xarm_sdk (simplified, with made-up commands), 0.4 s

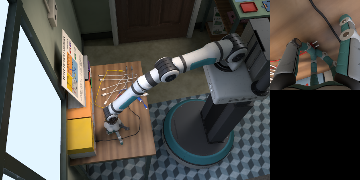R 703 157 785, 0 0 -100, 100 10 0, 0, tips 0 -13 128, 96 -33 141, 6 -1 133, -5 -1 134, -106 -34 136. Base. Camera 628 781 2360, -5 -49 -87, -99 11 0
arm.set_servo_cartesian([702.7, 157.3, 785.4, -180.0, -0.1, 95.7])
arm.set_gripper_position(0)
arm.move_thumb(0.0, -12.6, 127.9)
arm.move_index(96.4, -32.6, 140.9)
arm.move_middle(5.9, -0.6, 133.2)
arm.move_ring(-4.7, -1.2, 134.0)
arm.move_little(-105.6, -34.4, 135.5)
base.move(0.0, 0.0, 0.0)

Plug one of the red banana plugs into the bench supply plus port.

arm.set_servo_cartesian([703.8, 181.3, 779.5, -180.2, -0.1, 95.5])
arm.set_gripper_position(19)
arm.move_thumb(0.0, -6.5, 124.5)
arm.move_index(88.7, -29.3, 144.9)
arm.move_middle(-6.1, -8.6, 123.2)
arm.move_ring(7.3, -10.2, 122.0)
arm.move_little(-99.9, -32.9, 139.6)
base.move(0.1, 0.1, 0.0)
